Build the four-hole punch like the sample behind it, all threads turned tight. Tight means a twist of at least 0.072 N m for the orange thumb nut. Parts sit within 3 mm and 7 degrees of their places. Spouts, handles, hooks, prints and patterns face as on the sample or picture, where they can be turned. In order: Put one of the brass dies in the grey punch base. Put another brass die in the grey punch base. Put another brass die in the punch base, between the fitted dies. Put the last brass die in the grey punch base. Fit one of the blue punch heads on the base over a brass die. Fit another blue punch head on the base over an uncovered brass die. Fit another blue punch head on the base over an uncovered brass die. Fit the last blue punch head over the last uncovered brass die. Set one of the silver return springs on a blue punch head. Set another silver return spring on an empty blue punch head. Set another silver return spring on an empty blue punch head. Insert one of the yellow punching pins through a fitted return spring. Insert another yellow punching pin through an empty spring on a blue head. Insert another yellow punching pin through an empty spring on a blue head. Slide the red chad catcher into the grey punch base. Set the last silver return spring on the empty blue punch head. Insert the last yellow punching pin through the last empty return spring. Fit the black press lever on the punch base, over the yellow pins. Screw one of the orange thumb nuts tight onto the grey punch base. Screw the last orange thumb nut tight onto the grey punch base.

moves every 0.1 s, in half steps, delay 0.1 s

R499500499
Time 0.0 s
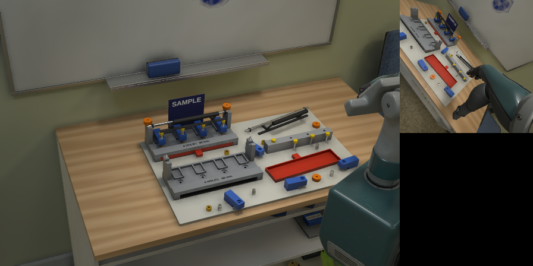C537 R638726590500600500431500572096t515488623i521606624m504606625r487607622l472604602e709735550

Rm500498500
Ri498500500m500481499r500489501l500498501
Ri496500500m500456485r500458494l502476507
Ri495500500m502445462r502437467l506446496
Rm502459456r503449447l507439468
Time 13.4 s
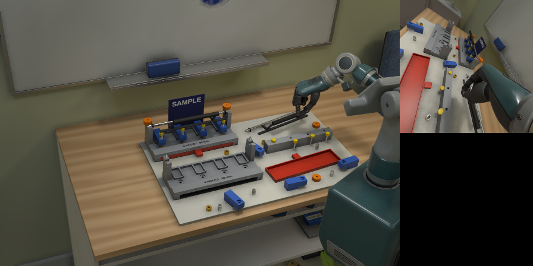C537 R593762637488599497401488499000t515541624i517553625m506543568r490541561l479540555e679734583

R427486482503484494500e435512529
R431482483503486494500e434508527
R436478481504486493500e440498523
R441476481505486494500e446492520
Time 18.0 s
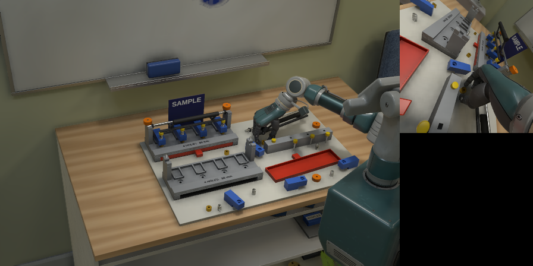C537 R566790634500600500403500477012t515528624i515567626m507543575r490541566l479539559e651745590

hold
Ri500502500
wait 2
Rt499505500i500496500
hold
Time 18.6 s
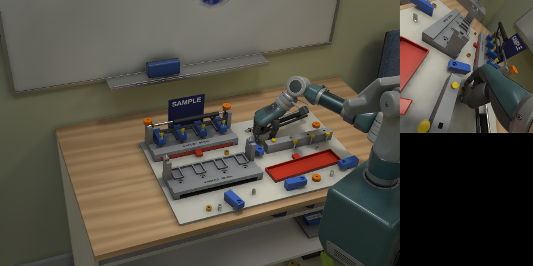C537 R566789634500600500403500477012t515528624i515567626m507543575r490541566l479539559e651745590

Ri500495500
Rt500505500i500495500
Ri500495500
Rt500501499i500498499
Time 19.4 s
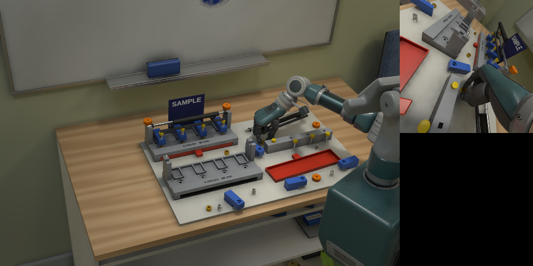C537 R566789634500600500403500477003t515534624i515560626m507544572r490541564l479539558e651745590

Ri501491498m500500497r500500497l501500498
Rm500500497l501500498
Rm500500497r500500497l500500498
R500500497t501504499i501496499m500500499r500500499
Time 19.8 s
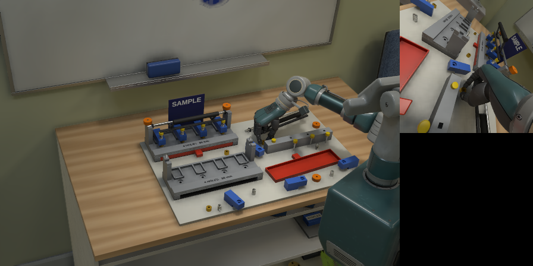C537 R566789634500600500403500477003t515534624i515560626m507544569r490540561l480539555e651745590

R500502497t500501500i500500499m500500502r500500501l500500501
Rt500499500i500501500m500500502
Rt500498500i500502500
Rt500498500i500502500
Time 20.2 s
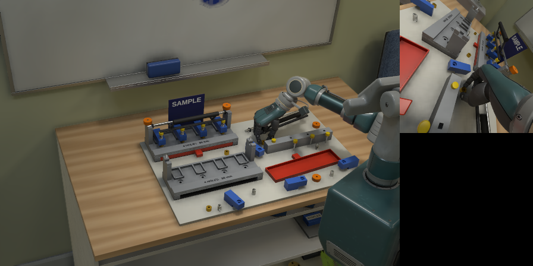C537 R566790634500600500403500477005t515532625i515562626m507544570r490540561l479539555e651745590

Rt500498500i499502500
hold
Rm500500501r500500502l500500501
Ri500501500
Rt501506500i501493500m499500504r500500504l500500504
hold
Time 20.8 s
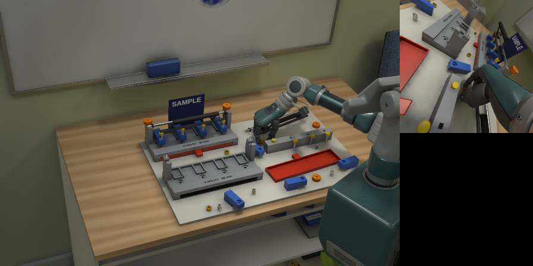C537 R566790634500600500403500477009t514530624i515564626m507544571r490540563l479539556e651745590

Ri501492500
Ri501494498
R501500499t501508497i502490496m500500498r500500499l500500498
Rt501511496i502489496m500500497r500500497l501500497
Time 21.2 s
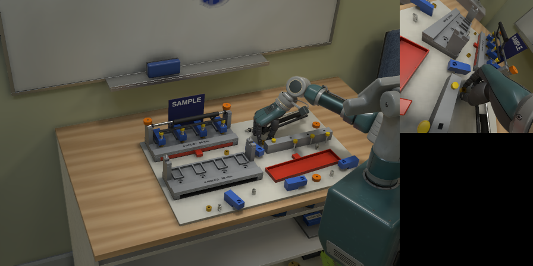C537 R566790634500600500403500477004t515532625i516560627m506544574r490540566l479539560e651745590

Ri501490497
Rt501510497i501491497m500500497r500500497l501501497
Rm500500497r500500497
hold
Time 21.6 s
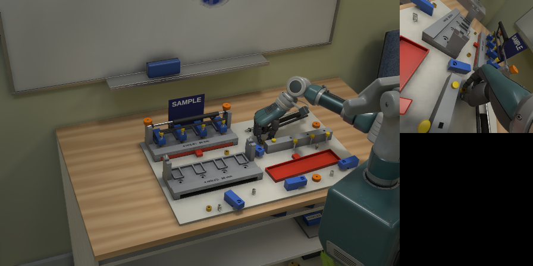C537 R567790634500600500403500477004t515533624i516559626m506544571r491540563l479539556e651745590

Rm500500497r500500497l500500498
R500490497
R498476496m500500497r499500497l500500498
R497450489
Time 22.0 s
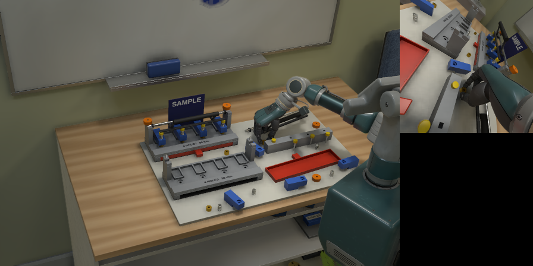C537 R567789634500600500403500477004t515533624i516559626m506544568r491540559l479540554e651745590

R489426476503498500500m500500497r500501498l500501498
R480412460507496501500
R472414442509494503500m500500497l500501499
R468424429511492502500r499502499l500501499
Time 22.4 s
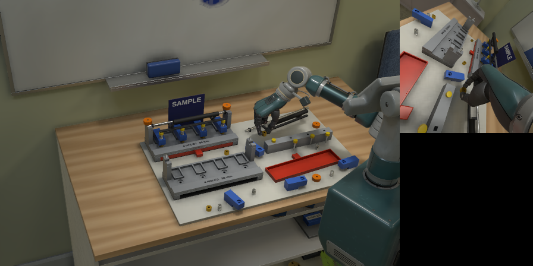C537 R564776629500600502403500475004t515533624i516559626m506545565r490541557l479541552e653741591

R462434421513492504500
R459440415513492504500
R459442412512492505500e489488506
R462460418512492505500e486490506
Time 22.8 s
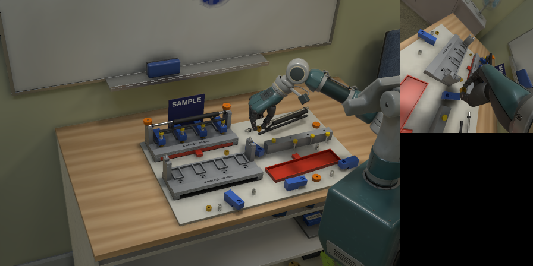C537 R557761614497599511405500470004t515533624i516559626m506545563r490542556l478542551e653738592

R465488426510492504500e489498503
R471526440509492503500e491516497
R479564456506494503500
R488588469503498503500
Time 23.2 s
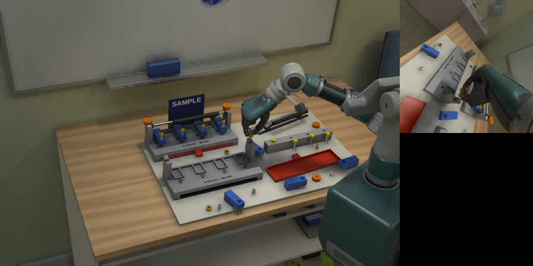C537 R549758599493598519407500465004t515533624i516559626m506544563r490542556l478542551e650738593

R495594482
R498580490501500501500
R498556496
R500530497
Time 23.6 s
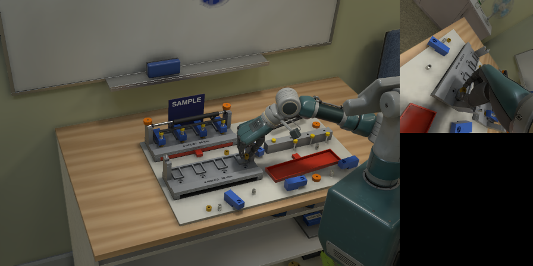C537 R547777595492598520407500464004t515533624i516559626m506545563r490542556l478542551e652746590

R501512499
R501504499
hold
hold
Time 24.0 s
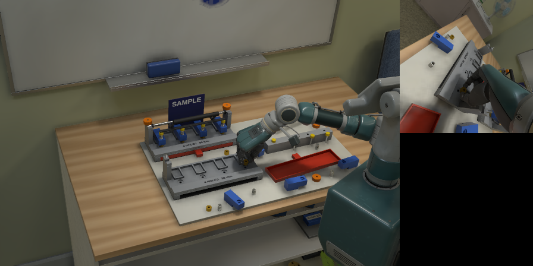C537 R547781595492598520407500464004t515533624i516559626m506544563r490542556l478542551e653747589

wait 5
R498506496
R500512494
R500512494
R501506496
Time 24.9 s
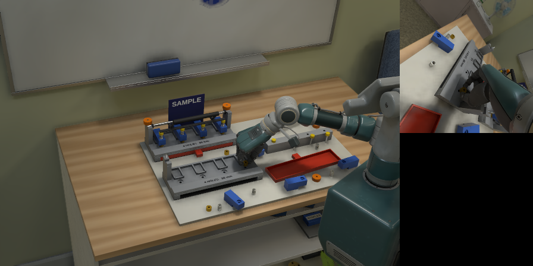C537 R547783595492598520407500464004t515533624i516559626m506544563r490542556l478542551e653748589

R501504496
R501502496
hold
R500500497
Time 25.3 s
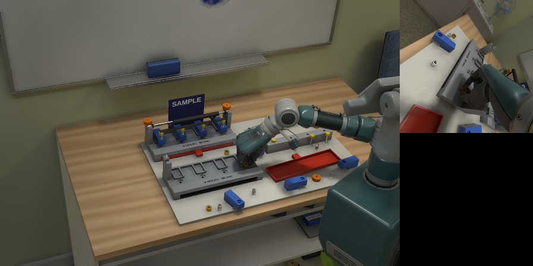C537 R547784594492598520407500464004t515533624i516559626m506544563r490542556l478542551e653748589

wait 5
R500502497
hold
hold
R500502497501496499500t501505499i500495499
R500502497501494499500t500501500i501500500
Rt500499500i500501500
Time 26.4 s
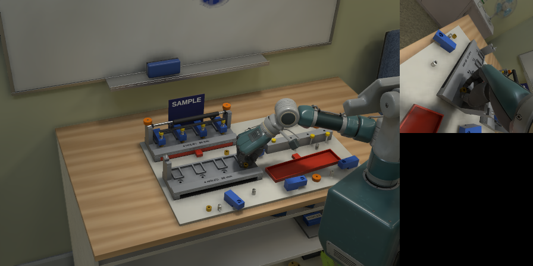C537 R547784594491597521408500462005t515532625i516559626m506544563r490542556l478542551e653748589

Rt500499500i500502500
Rt500498500i499503500
R500500497t500498500i499504500
R500488497500502500500t500496500i499507500m500500503r500500503l500499503
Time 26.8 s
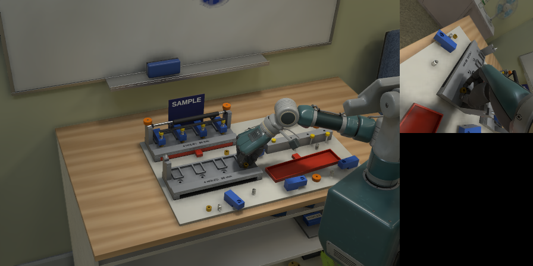C537 R547784594491597521408500461007t515530625i516560626m506544563r490542556l478542551e653748589

R497476494500504500500i499507500m500499504r500499504
R486472476499498499500t501499500i500503500m500499508r500498507l501498506
R470476456494490497500l500499503
R454484432490482496500i500499500r500500504l500500503
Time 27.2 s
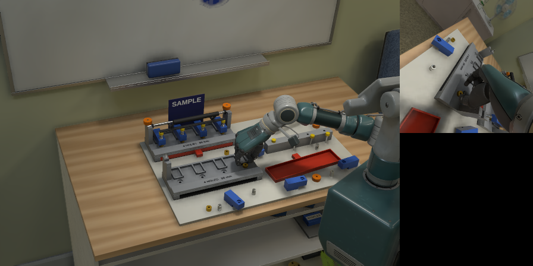C537 R545780591492598520408500461013t515527625i515567626m506543569r490541562l478540556e651747590

R440492417488476495500i500498500m500501503r500500502l500500502
R437498409488474492500m500500502r500500502e417510502
R436498408490474493500m500500502
R436500408490476493500m500500502r500500502l501500501
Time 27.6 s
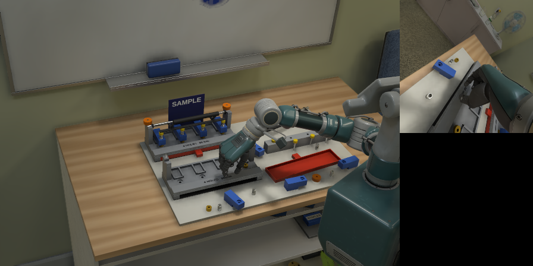C537 R533779574494599510416500446012t515528625i515566626m506543572r490541565l478540558e636750590

R437504409488476492500
R442514416488476492500
R449524425493480493500l500499501
R467528450496488496500
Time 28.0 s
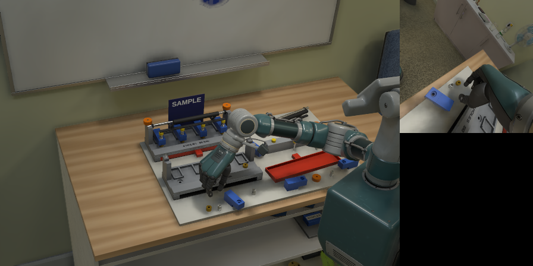C537 R520781556499600502427500432012t515528625i515566626m506543574r490541566l479540559e616752587

R485526475499494499500
R497520492
R500510497
hold
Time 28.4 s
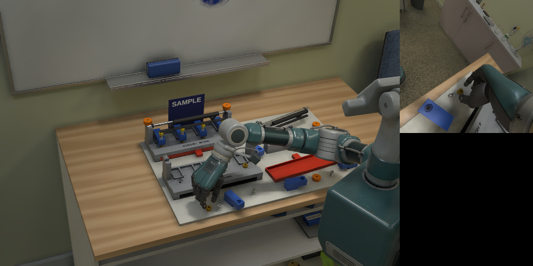C537 R517786551500600500430500429012t515527625i515566626m506543574r490541566l478539560e610755584

hold
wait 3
R501508499
R500516500499500499500
R500520500
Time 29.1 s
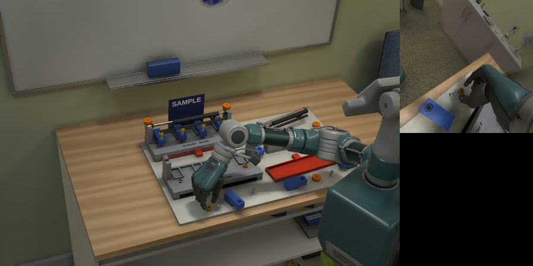C537 R517786551500600500430500429012t515527625i515566626m506543574r490541566l478539560e610755584

R500516497
R500510497
hold
hold
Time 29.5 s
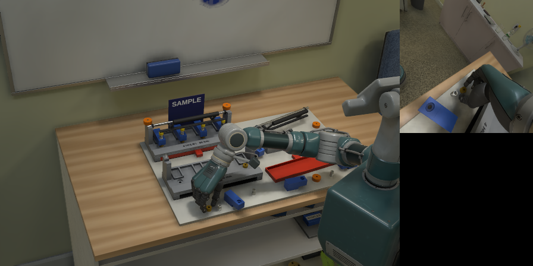C537 R517790551501600500430500429012t515527625i515566626m506543574r490541566l478539560e610757583

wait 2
Rt500506500i501494500
hold
Rt499507500i500493500
Rt499506500i500493500
Rt500505498i500495498r500500499
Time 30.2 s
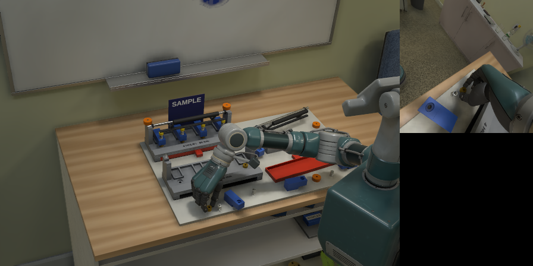C537 R517790551501600500430500429005t515532625i516561626m506543574r490541566l478539560e610757583

Rt502509496i502491496m500500497r500500497l501501498
Rt502510496i502491496
Rt502511497i502490497m500500497r500500497l501501497
Rt501511497m500500497r500500497
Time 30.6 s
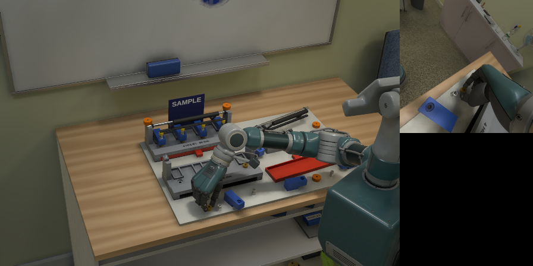C537 R517790551501600500430500429004t515533624i516560625m506544572r490541564l479540558e610757583

Rm500500497r500500497l501500498
Rt501510498i501489497m500500497r500500497l500500498
R500490500
R500476503500502500500m500500497r500501497l500500498
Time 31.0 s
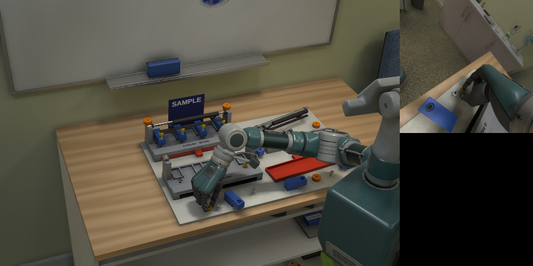C537 R517790551501600500430500429003t515534624i516560626m506544569r490541561l479540555e610757583

R497460524497510497500
R491450557491522492500m500500497r500501497l500501498
R485450587485534489500
R483460601483540487500m500501497r500501498l500501498
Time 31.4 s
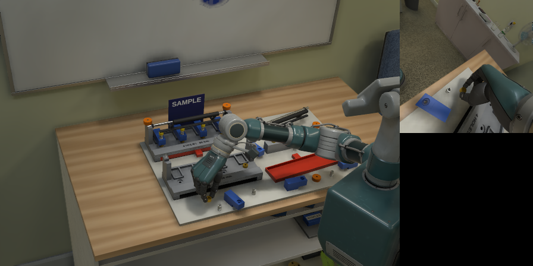C537 R516782557503600496424500434004t515533625i516559626m506544566r490541558l479540553e610753585

R484478600483538489500e493472510
R486496588484534491500
R492512564490526493500
R496522531496514496500
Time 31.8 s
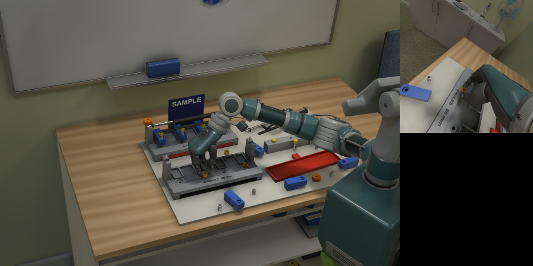C537 R513777578508598482409500457004t515533625i516559626m506545563r490542556l478541551e609747587

R499522507
R500514497
R500506497501500501500
hold
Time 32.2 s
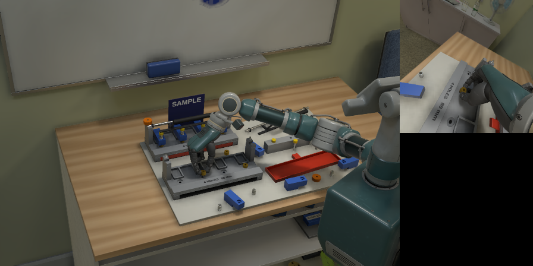C537 R513781582509597479407500463004t515533625i516559626m506545563r490542556l478541551e608749586

hold
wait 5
R499502499
R497506500
R497508500499500499500
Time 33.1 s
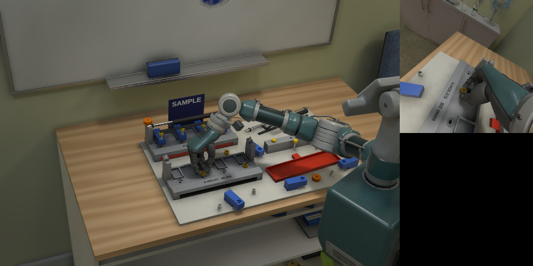C537 R512782582508597479407500463004t515533625i516559626m506545563r490542556l478541551e608749586

R499506499
R499504499500500500500
R500502500
hold
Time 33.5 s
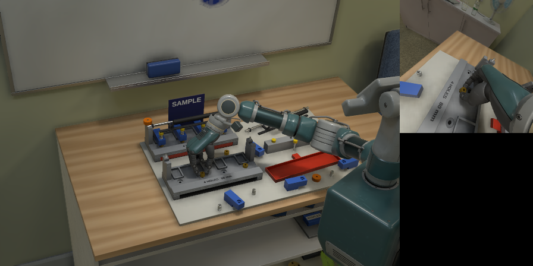C537 R512783583509597478407500463004t515533625i516559626m506545563r490542556l478541551e607749586

hold
R500500497
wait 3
R500498497500498500500t500505499i501495499
R500498497500494500500t500499500i500499500
Ri500501500
Rt500498500i500501500
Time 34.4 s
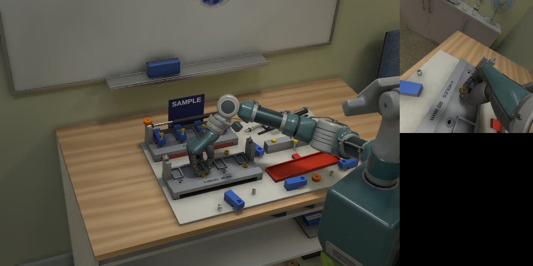C537 R512784583509597478408500461005t515532625i516560626m506545563r490542556l478541551e607749586

Rt500498500i500502500
R500496497t500497500i499503500
R500486497500502500500t500495499i499506499m500499504r500500503l500500502
R503476500501506501500t500497499i500504499r500499504l500499503
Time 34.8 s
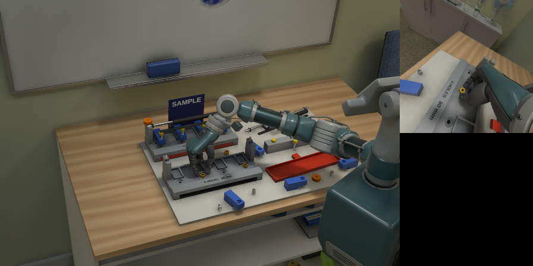C537 R512783583509597479408500461009t515530625i516562626m506545563r490542556l478541551e607749585

R517472508504514501500t500499499i500502499m500499508r500497505l501498504
R537476518506520503500m500500505r500499505l501499505
R559484533509530503500t500501500m500501504r500500504l500500503
R575492548513538501500m500500502r500501503l500500503
